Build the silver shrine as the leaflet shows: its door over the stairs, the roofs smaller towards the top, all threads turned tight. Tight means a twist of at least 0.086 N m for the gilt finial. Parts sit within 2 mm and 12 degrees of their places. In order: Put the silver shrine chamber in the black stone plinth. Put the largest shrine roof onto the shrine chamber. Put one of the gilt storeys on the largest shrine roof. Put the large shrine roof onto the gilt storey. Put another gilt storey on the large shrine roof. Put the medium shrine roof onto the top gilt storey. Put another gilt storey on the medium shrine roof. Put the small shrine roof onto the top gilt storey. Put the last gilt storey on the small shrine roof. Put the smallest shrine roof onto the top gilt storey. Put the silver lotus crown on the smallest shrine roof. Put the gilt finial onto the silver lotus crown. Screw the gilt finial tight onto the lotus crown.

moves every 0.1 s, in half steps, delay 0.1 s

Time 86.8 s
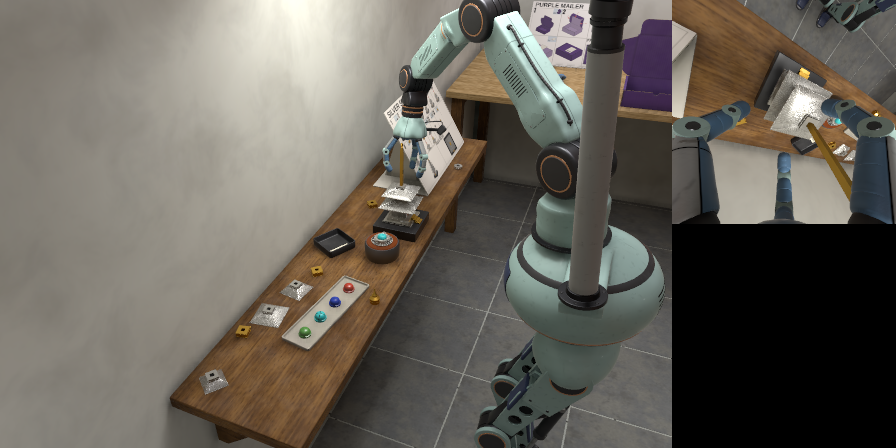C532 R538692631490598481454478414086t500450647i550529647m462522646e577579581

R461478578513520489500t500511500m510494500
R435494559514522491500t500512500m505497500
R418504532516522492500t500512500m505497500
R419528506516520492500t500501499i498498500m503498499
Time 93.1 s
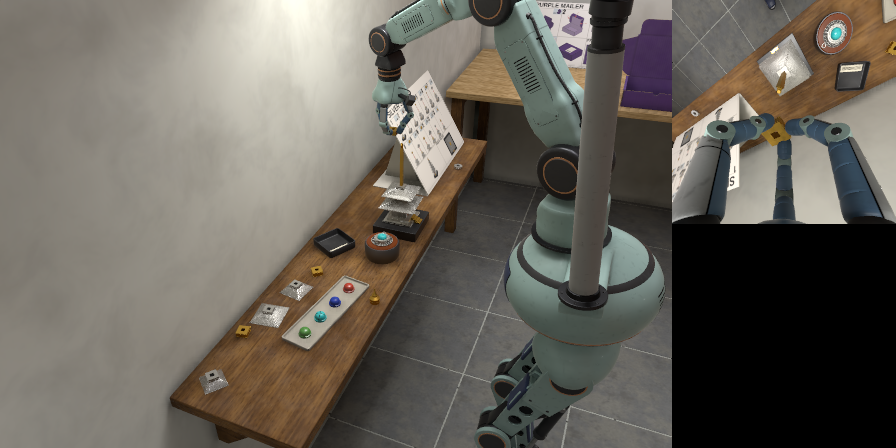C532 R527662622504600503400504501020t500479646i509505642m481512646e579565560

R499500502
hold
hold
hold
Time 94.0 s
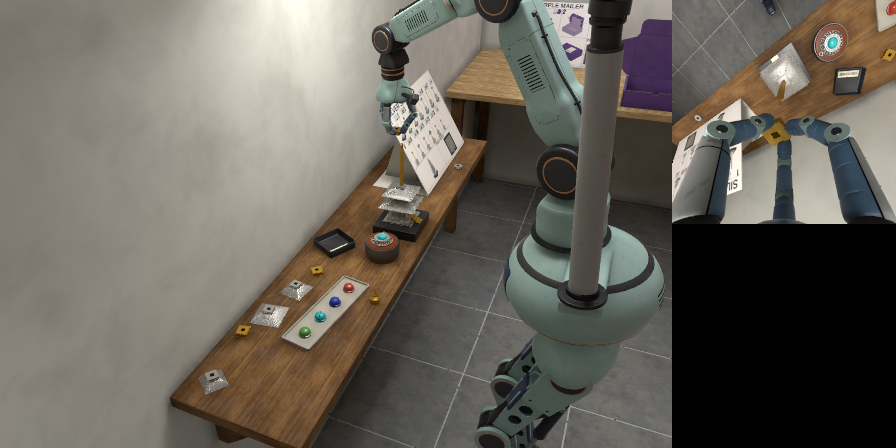C532 R530663616504600502400504496020t500479646i509505642m481512646e581563557

R511512481
R504514491
R501514498
R500514500
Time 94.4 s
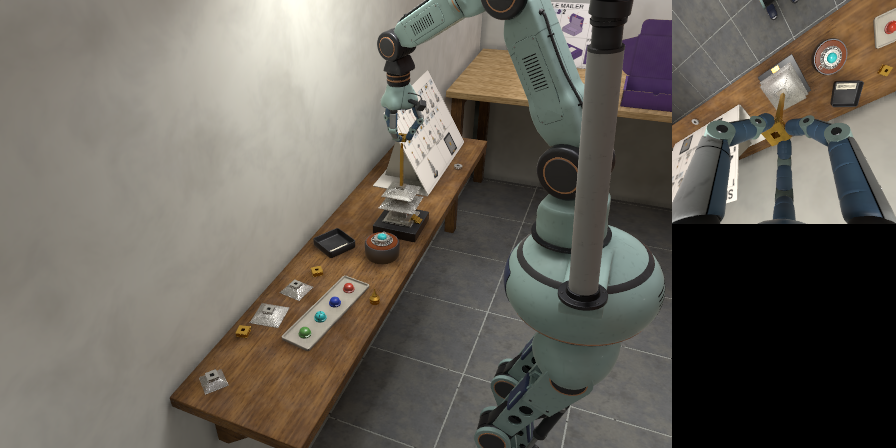C532 R532666613504600502400505494020t500479646i509505642m481512646e582562556

R500512500
R500512500
R500508500
hold
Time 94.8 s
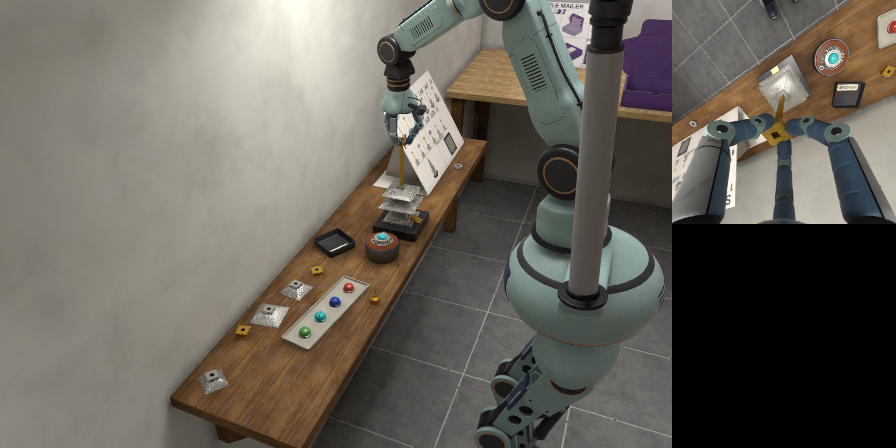C532 R532668613505600502400505494020t500479646i509505642m481512646e581563556

hold
R500510500t501508497m505489496
R500522500t501507498i501501501m505490497
R500526500t501507498i502501501m504491497
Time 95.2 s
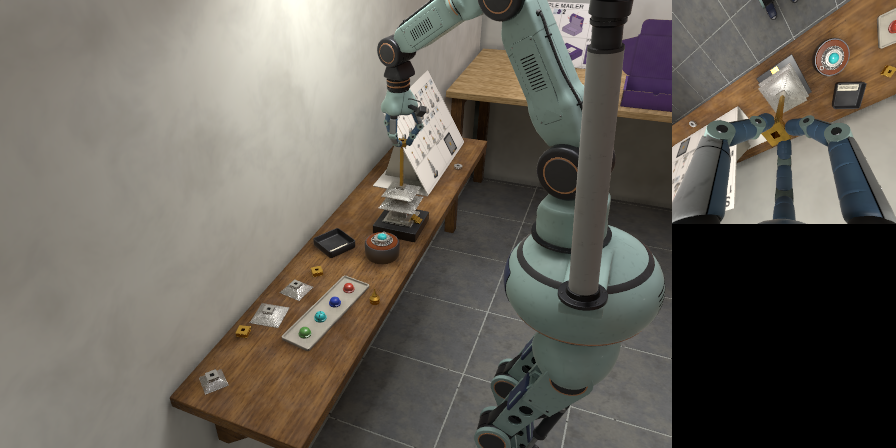C532 R532670613505600502400505494020t500479646i509505642m481511646e580563557

R500528500501500498500t501506497m505493497
R501538498509500494500i502501501
R500546497520500490500t501505498m505493497
R498550496529498487500
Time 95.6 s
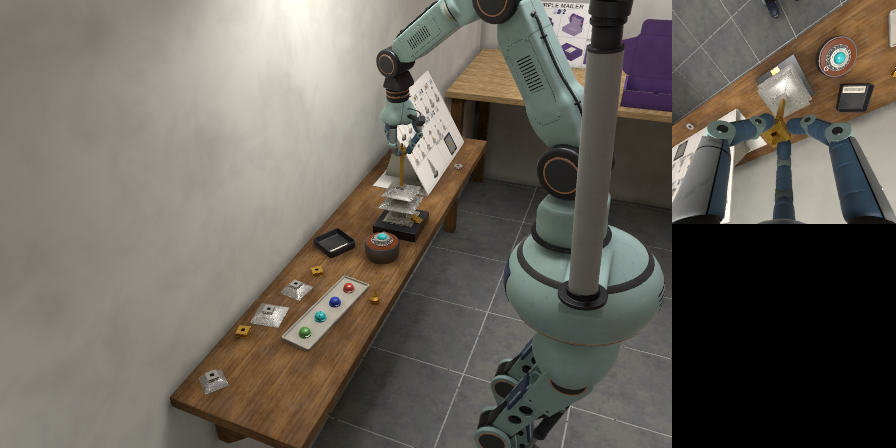C532 R532678613508599506400508494022t500479646i511506643m480512646e577565558

R498552496533498485500
R498552496534498483500
R498552496532500483500
R497556498523500489500i501500500
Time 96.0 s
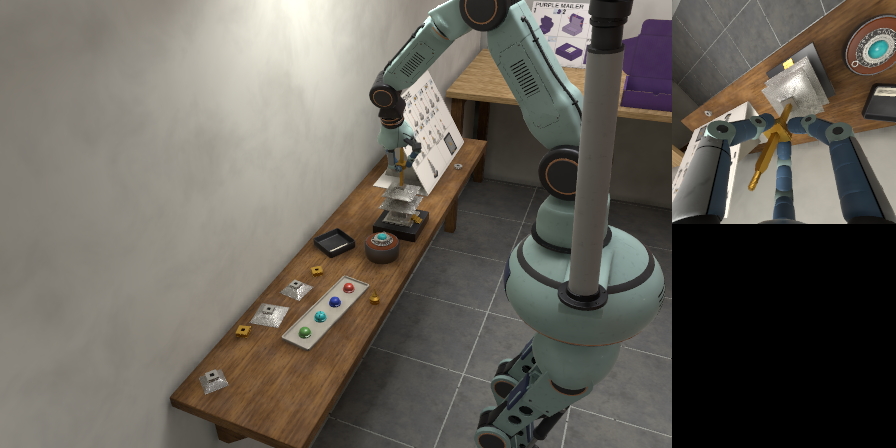C532 R532689613519594530402521496023t500479646i511507643m480512646e568569557

R498558499514500495500
R500548500
R500536500
R500520500
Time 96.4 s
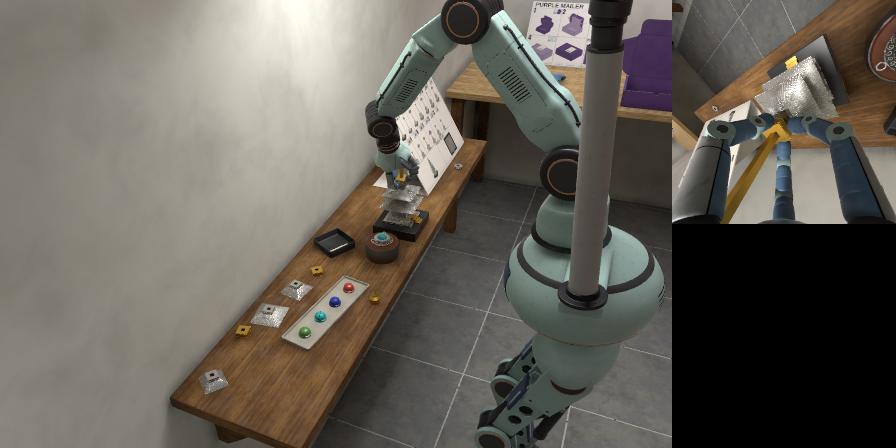C532 R532700613523590538403525498023t500479646i512507643m480511646e562575559

hold
hold
Rt500504498m504495498
Rt500501499m501498499
Rt500499500i501501500m499500500
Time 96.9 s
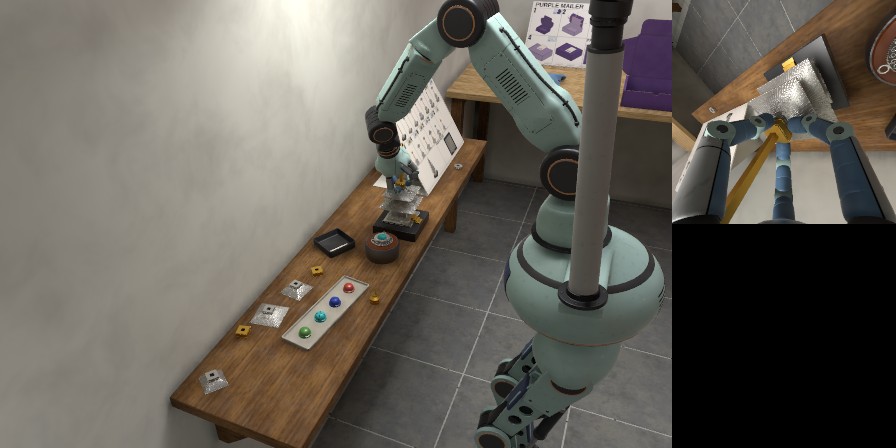C532 R532702613522590538403525498024t500478646i512507643m479511646e561575559

Rt500497500i503502500m497501500
Rt500495500i505503500m496502500
Rt500493500i509505502m494504500
Rt500495500i509505503m497503500
Rt500498500i508505503m499501500
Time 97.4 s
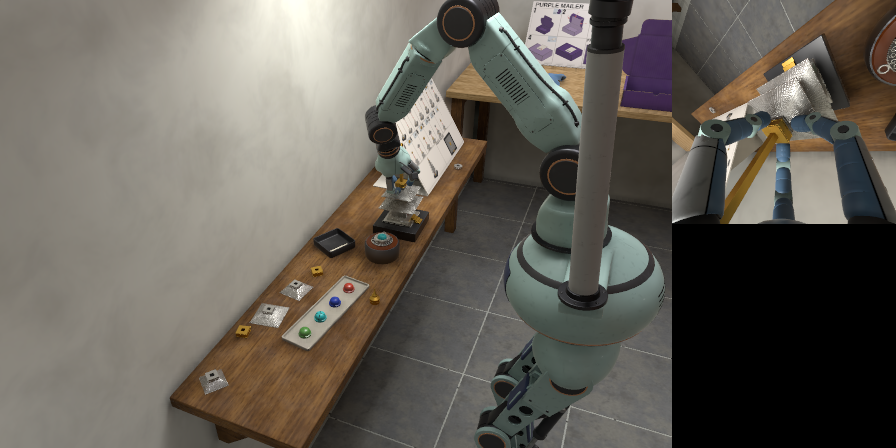C532 R532702613522590538403525498039t500471646i520511645m474515647e561576559

hold
Ri504502501
Ri503502501
Ri504502501
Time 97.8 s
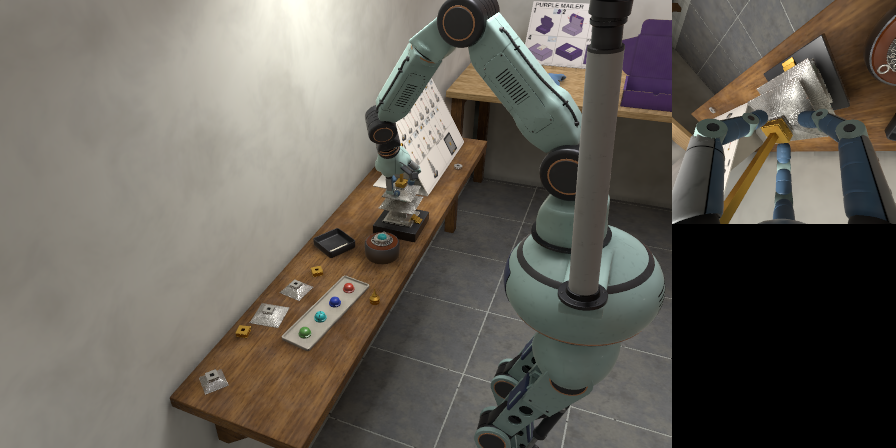C532 R532701613522590538403525498042t500470646i524514646m474515647e561575559

hold
Ri504502501
R501498498i502501501
R494478491t500503499i496498499m505498498
R487454481t500505499i492496498m507496498
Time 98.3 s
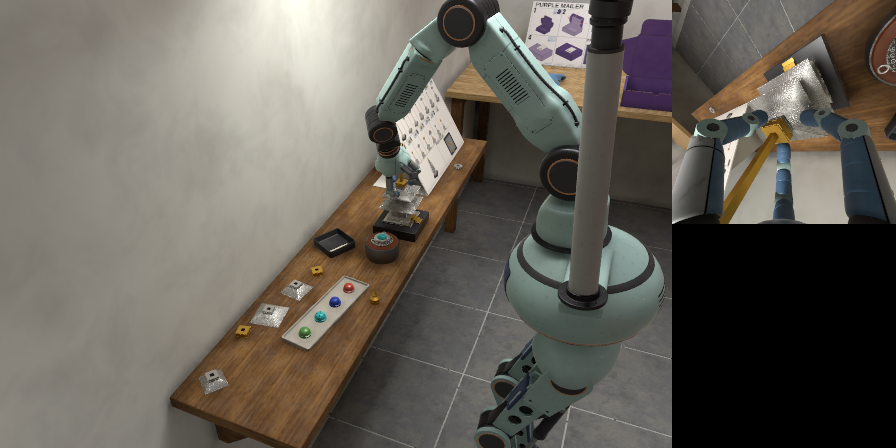C532 R532701612522590538403525498044t500471646i526515647m474514646e562574558

R473436466499500504500t500505499
R460430454497502510500t500498501i502501501m498501501
R447434447496504519500t500498501i504502502
R438444446495506531500
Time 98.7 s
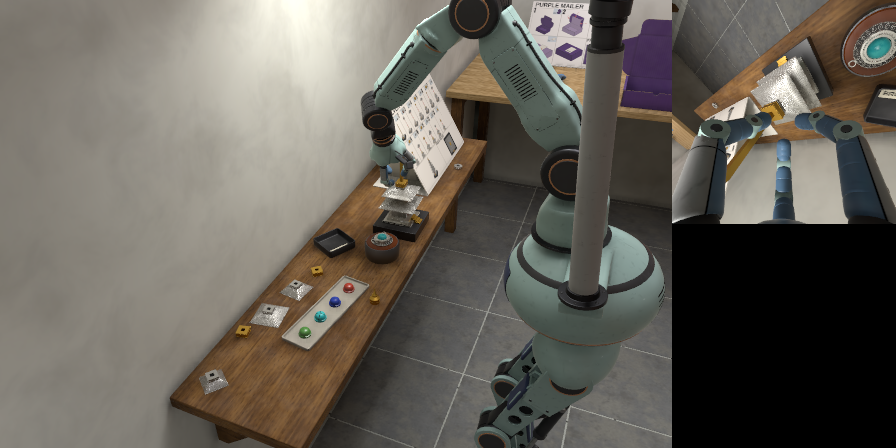C532 R524687604517591537402519499035t500473646i521512646m479512645e568567550

R435446446493506534500
R435446446491506536500
R434448445490508537500
R435448443489508536500
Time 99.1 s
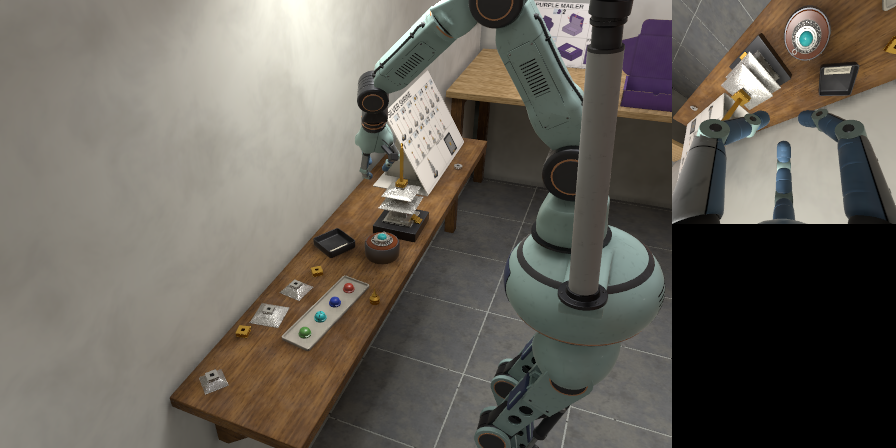C532 R508674590492595531401490505039t500473646i524514647m476514646e576561542

R437448444489506536500
R434446445489506536500
R434448445489506536500
R434448445486506537500
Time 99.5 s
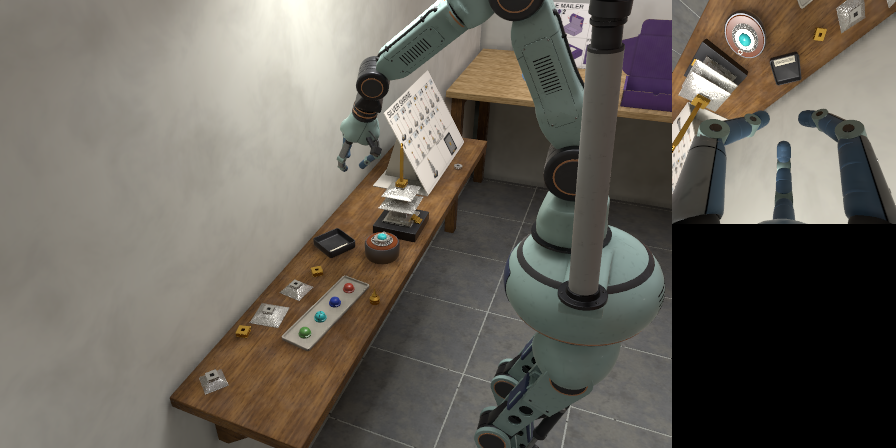C532 R495663579472592526406468510039t500473646i524514647m476514646e582557538

R437448444487506535500
R435448446487506535500
R442456451487504532500
R449460458487502528500
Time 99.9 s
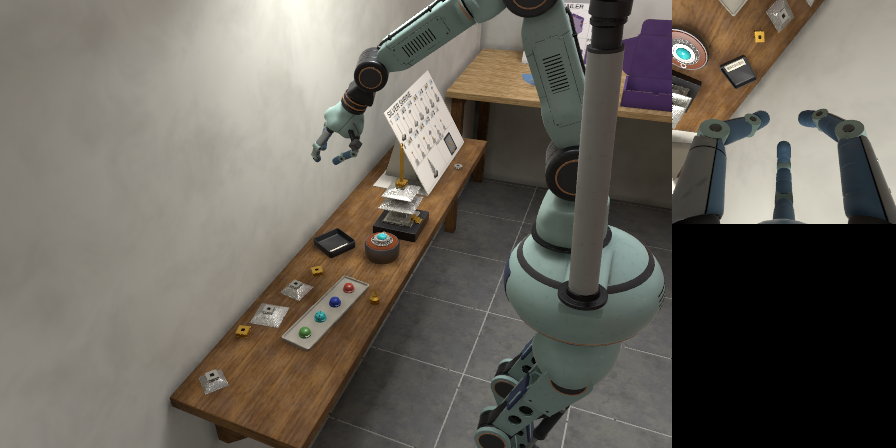C532 R479651566448583518419445520039t500473646i524514647m476514646e585556535

R470476476493502517500
hold
R498500499
hold
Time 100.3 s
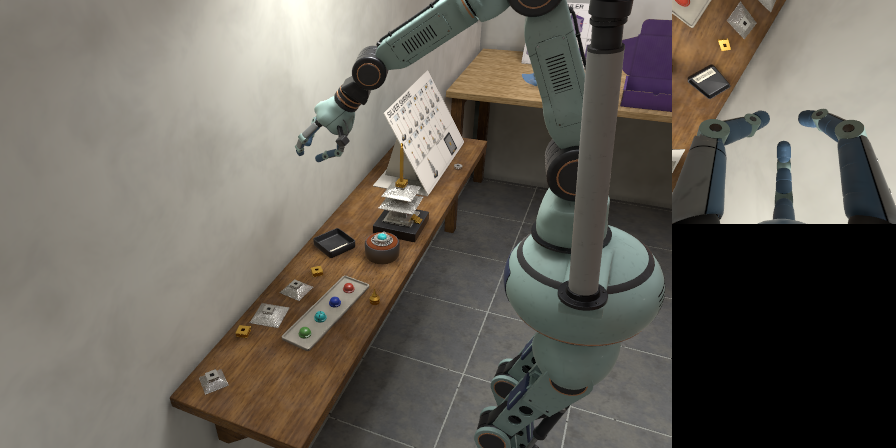C532 R475648563442580517423440522039t500473646i524514647m476514646e586556534

hold
B500503500
B500508500
B500513500
B500519500
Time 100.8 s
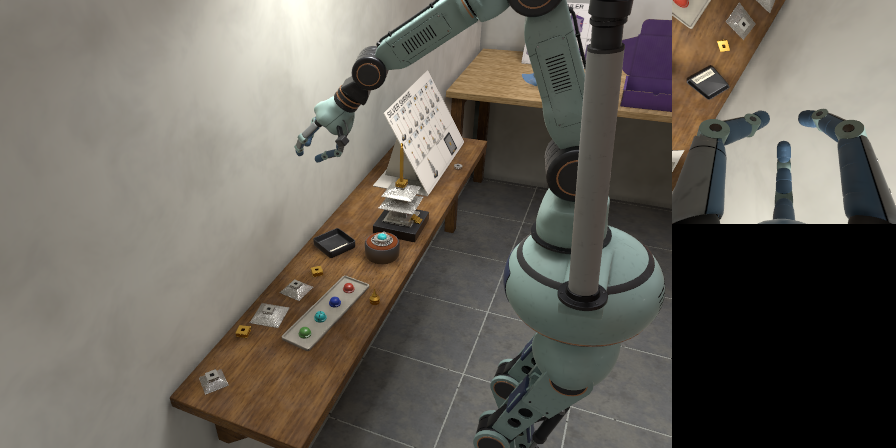C532 R474648560442580516423440522039t500473646i524514647m476514646e584556531

B500524501
B500527501
B500531500
B500534500
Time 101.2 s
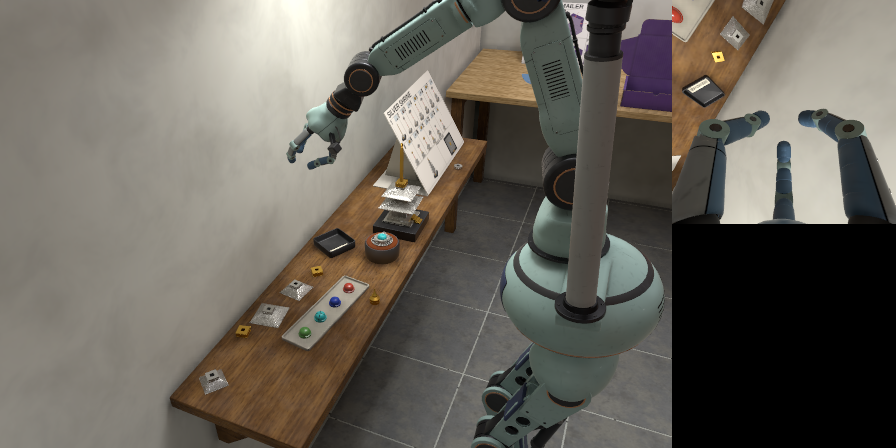C532 R469648550442580516423440522039t500473646i524514647m476514646e579556521

B500535501
B499535501
B499535500
B500534500
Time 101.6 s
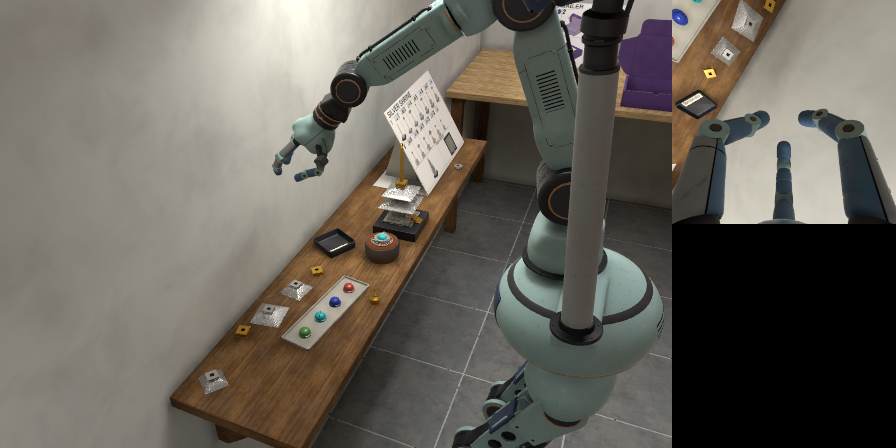C532 R462648535442580516423440522039t500473646i524514647m476514646e573556507

B500533501
B500530501
B500526500
B500522500
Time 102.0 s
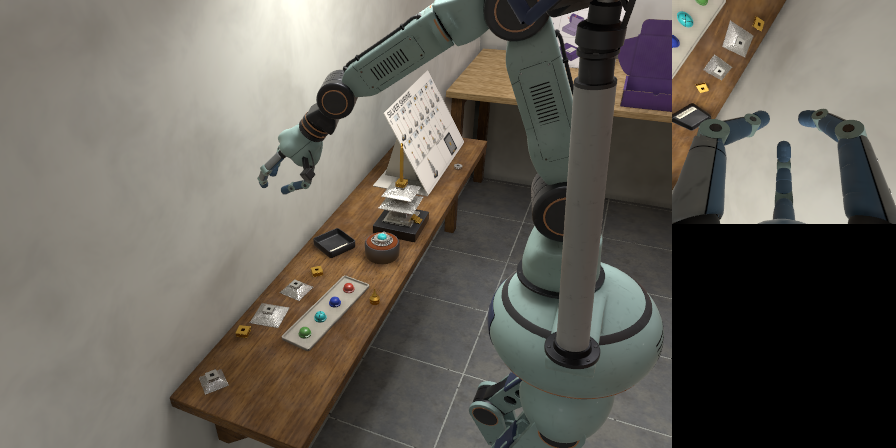C532 R457648524442580516423440522039t500473646i524514647m476514646e567556495

B500517500
B500512500
B500506500
hold
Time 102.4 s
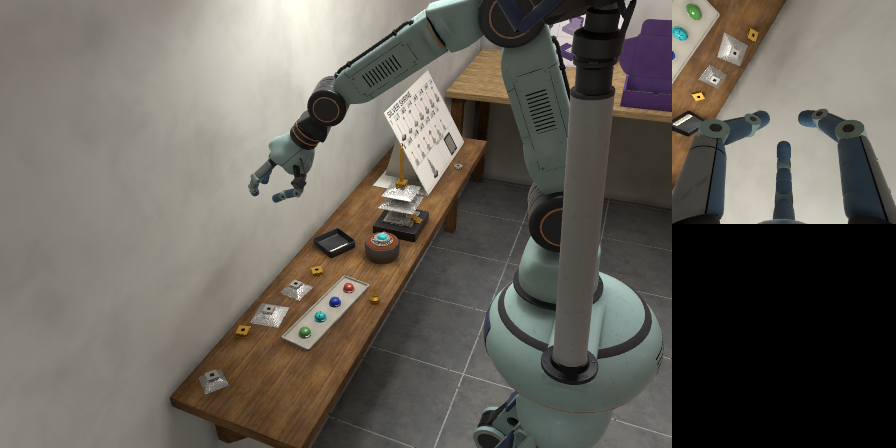C532 R454648517442580516423440522039t500473646i524514647m476514646e565556489

hold
hold
hold
hold
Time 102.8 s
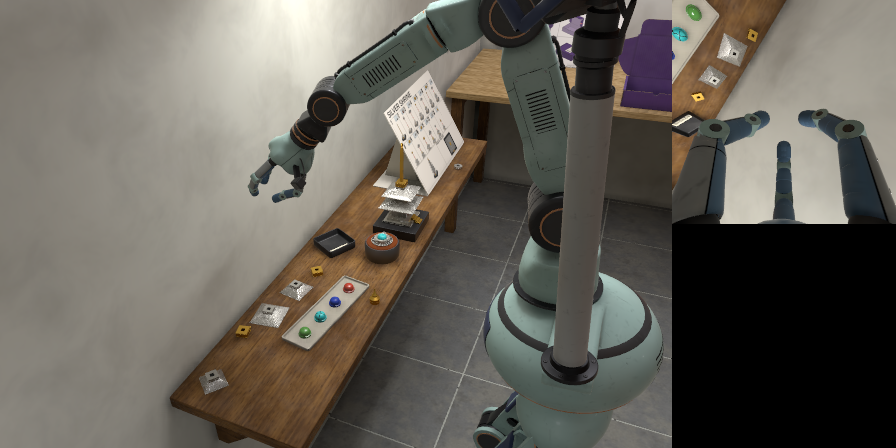C532 R454648518442580516423440522039t500473646i524514647m476514646e565556490

R496532502499500494500
R492566504497500488500
R486588505494500481500
R485598504493500475500
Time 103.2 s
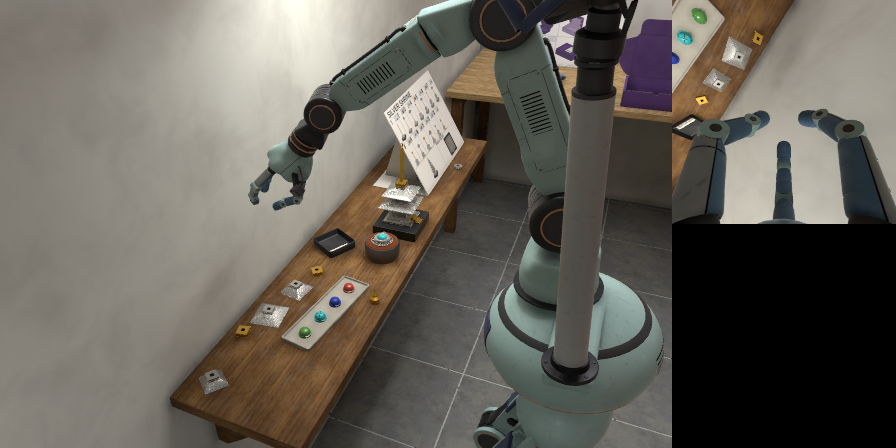C532 R452660518449585514418447523039t500473646i524514647m476514646e556559492

R486604505492500474500
R485604507492500474500
R485604507493500472500
R485604507493500472500
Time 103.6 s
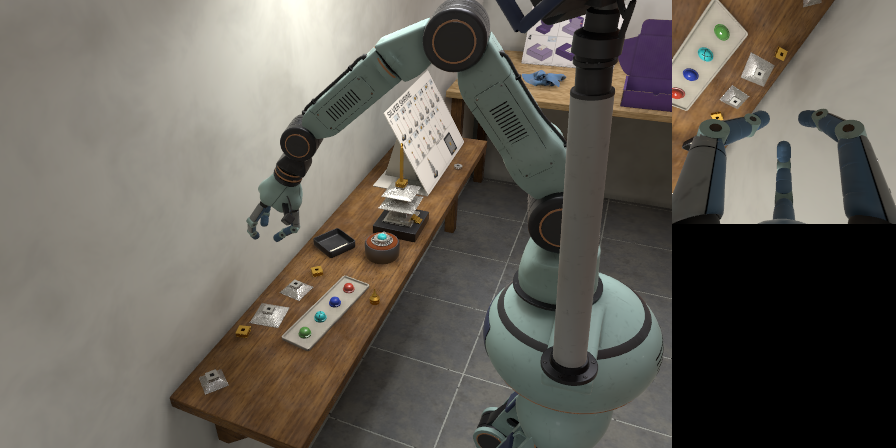C532 R450680519465593509410464526039t500473646i524514647m476514646e538571497

R486602505493500475500
R486604505493500475500
R485602504493500475500
R486598505493502475500
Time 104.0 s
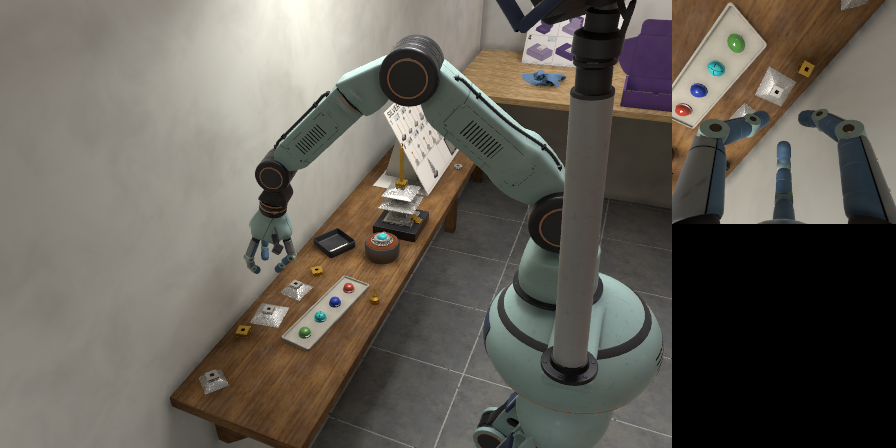C532 R447706520487599504405487527039t500473646i524514647m476514646e521589501

R490586503494502478500
R496568502495500484500
R499536502499500492500
R500512500500500497500
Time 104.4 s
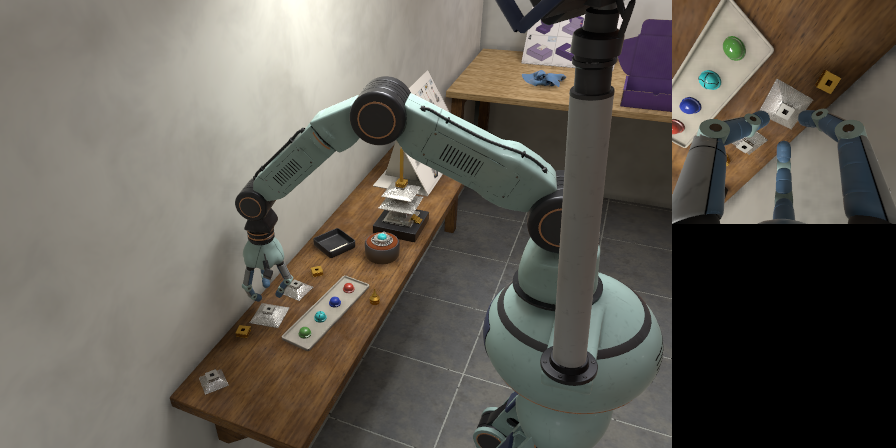C532 R447720521500600500404500528039t500473646i524514647m476514646e513604503

hold
hold
hold
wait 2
R504522505
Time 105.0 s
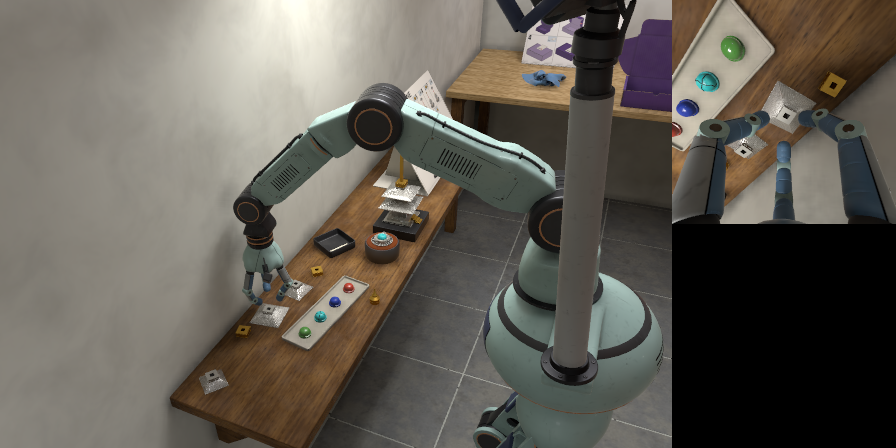C532 R447721521500600500404500528039t500473646i524514647m476514646e513604503

R507542508500502500500
R504544505
R502536501
R500528500
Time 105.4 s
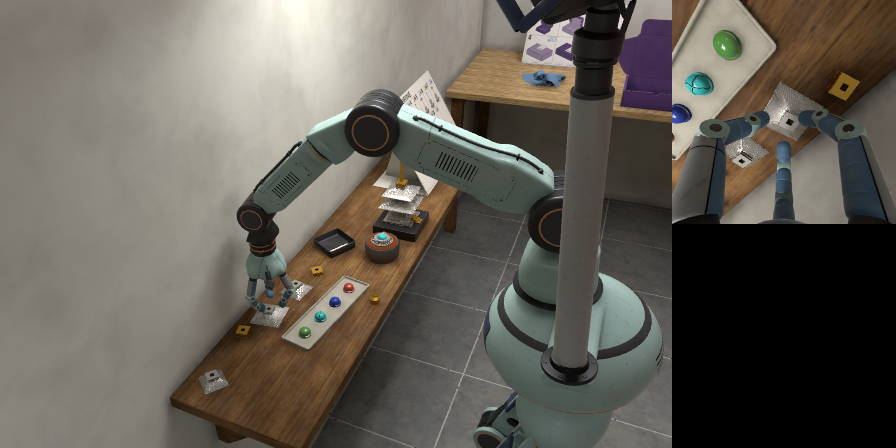C532 R447729522500600500404501529039t500473646i524514647m476514646e511609505

R500524500
hold
R500504500
hold
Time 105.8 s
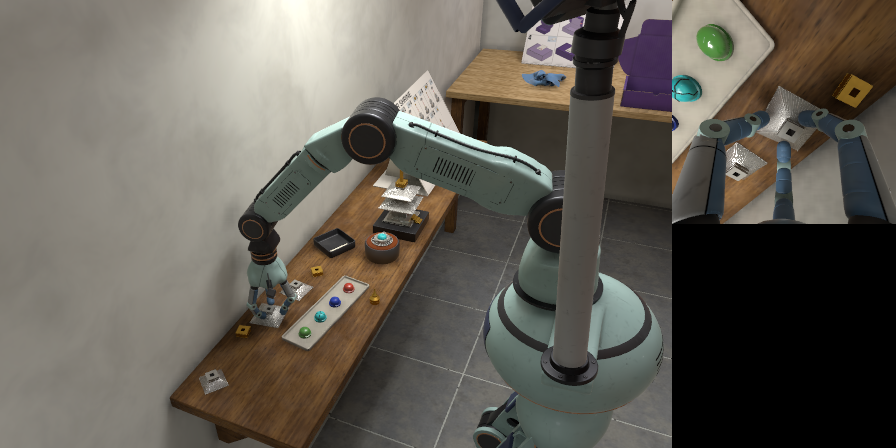C532 R447732522500600500404500529039t500473646i524514647m476514646e510611505

hold
Rt500506500i494497499m504498500
Rt500512500i489494499m510495500
Rt500512500i489494500m510495500
Rt500510500i490494500m510494500
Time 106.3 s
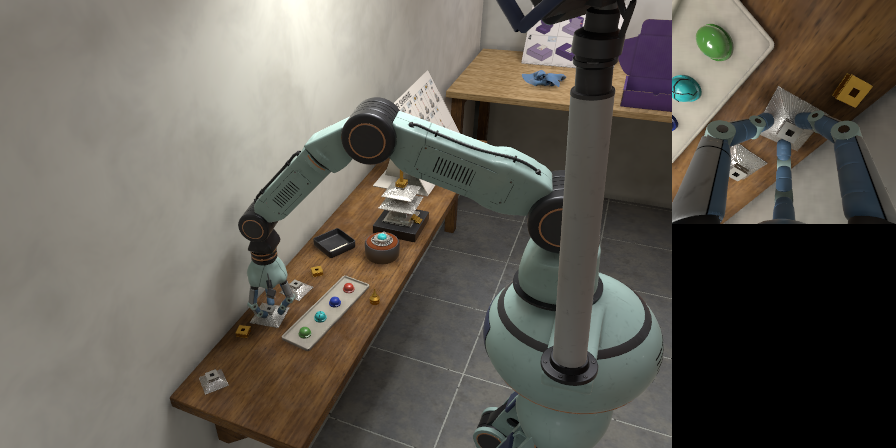C532 R447732522500600500404500529024t500483647i518510647m481511647e510611505

Rt500505500i500501499m500500499
Rt500501499i495498497m505498497
Rt500502498i491496495m509496495
Rt500505497i487493495m513494495
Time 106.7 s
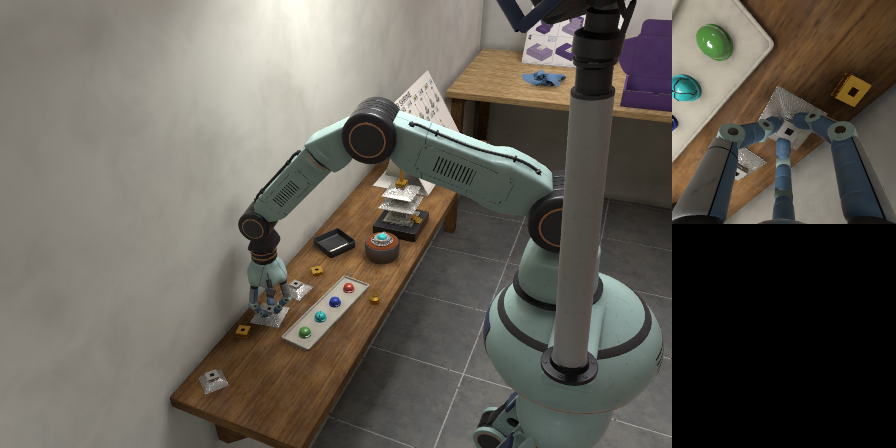C532 R447732522500600500404500529020t500487646i518509647m481510647e510611505

Ri487494495
Rt500504498
R502500501
R502488501
R500470500
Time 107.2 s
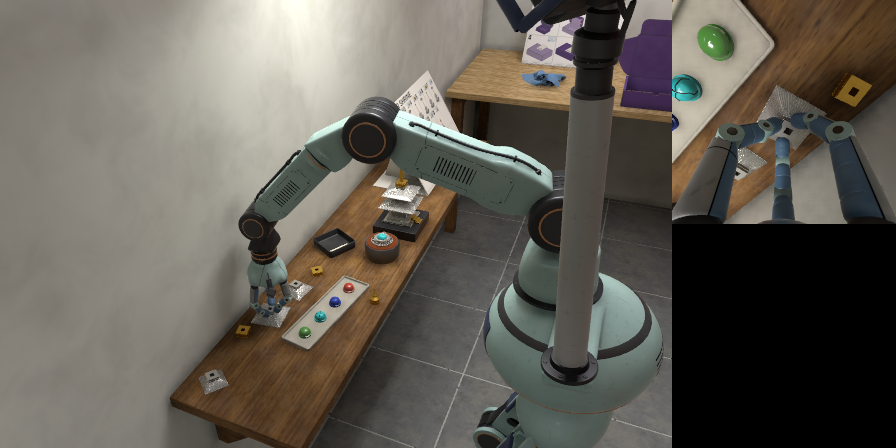C532 R448730522500600500404500529018t500488645i517507647m482508647e510610505

R498456499
R501456498
R500472500
Ri488496494
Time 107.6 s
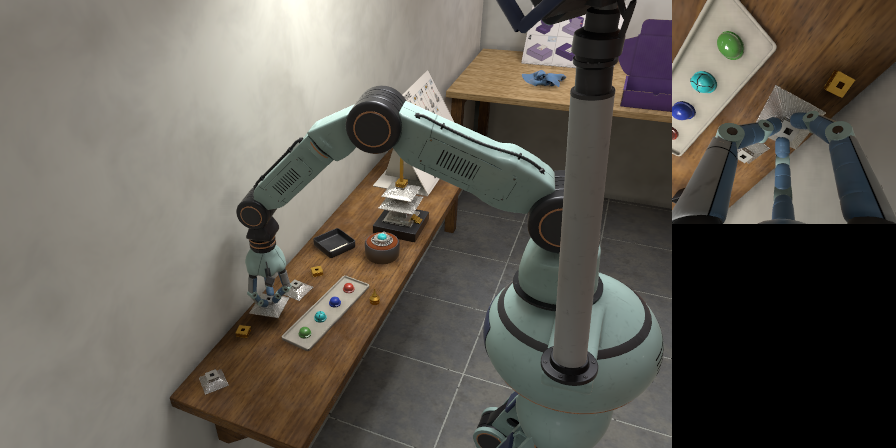C532 R447723522500600500404500529018t500488645i517507647m482508647e512605504

hold
hold
R518484523i488497495m512496495
R536468549500502500500
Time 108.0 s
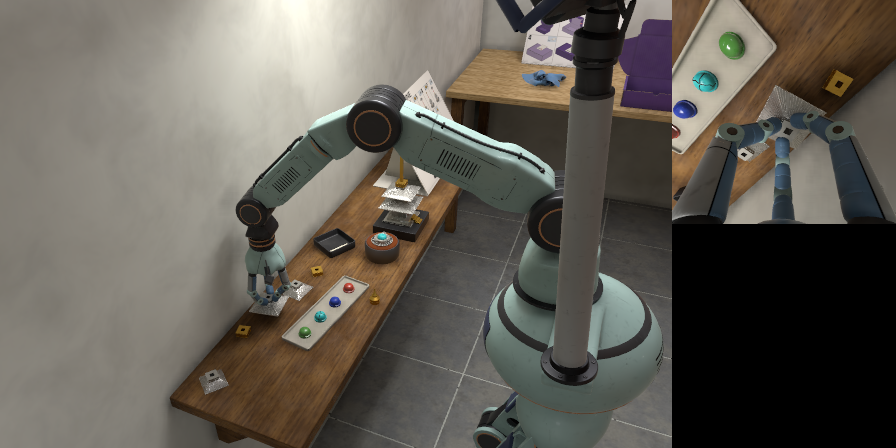C532 R450721525500600500404500529018t500488645i517507647m482508647e513603505

R546456566
R552452575500504500500
R553452576
R553450576500502500500
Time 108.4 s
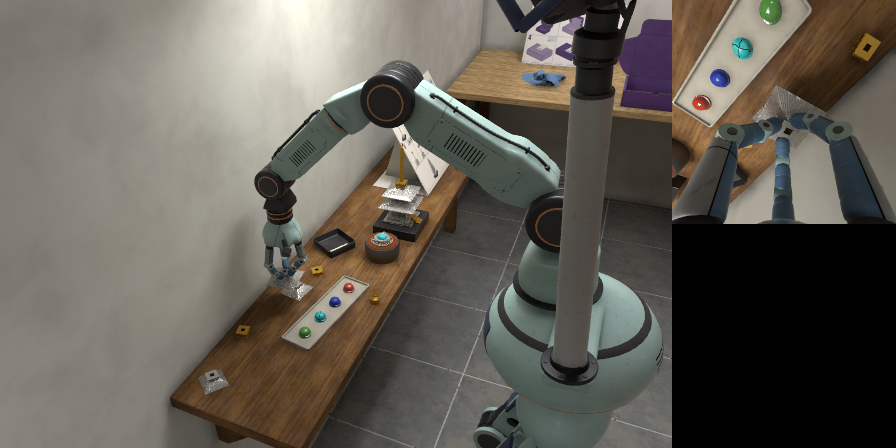C532 R461710542499600500405500531018t500488645i517508647m482508647e522594512

R553450576500504500500i487497495
R553450576
R553450576500504500500
R553452576t500503498
